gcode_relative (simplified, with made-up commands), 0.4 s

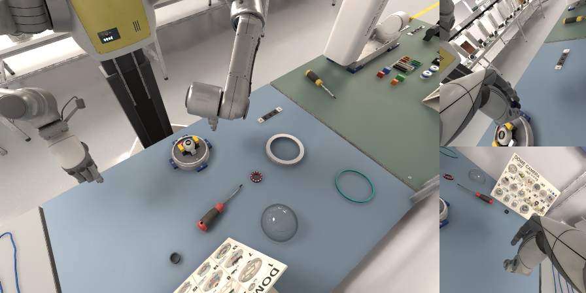R 516 -297 144, 0 1 -100, 100 0 0, 22, tips 14 24 134, 16 77 135, 7 47 80, -11 43 71. L 571 86 148, 0 1 -100, 86 -51 -1, 11, tips 16 -34 134, 25 -62 136, 7 -61 135, -11 -47 60. Base. Camera 1004 -169 705, -50 31 -81, 58 81 -4

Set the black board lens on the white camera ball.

T1 G91 G1 X0.0 Y0.0 Z0.0 A0.0 B0.0 C0.0 S22.2
T2 G91 G1 X-11.5 Y-28.5 Z-0.4 A-0.1 B-0.3 C30.9 S0.0
